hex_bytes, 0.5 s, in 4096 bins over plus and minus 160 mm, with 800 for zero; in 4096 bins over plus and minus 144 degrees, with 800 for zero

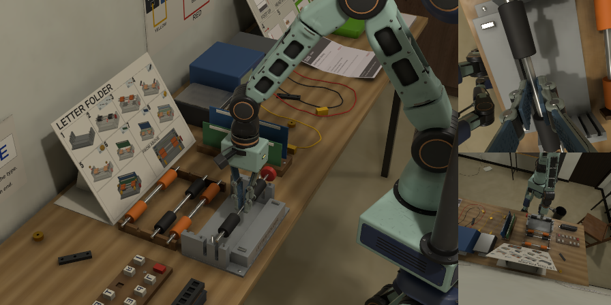R 33 1051 1253, -1 100 -1, -89 0 45, 11. Base. Camera 1150, 0 58 81, 100 0 0

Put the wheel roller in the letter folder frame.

80280A9D0800800800FFF800800800
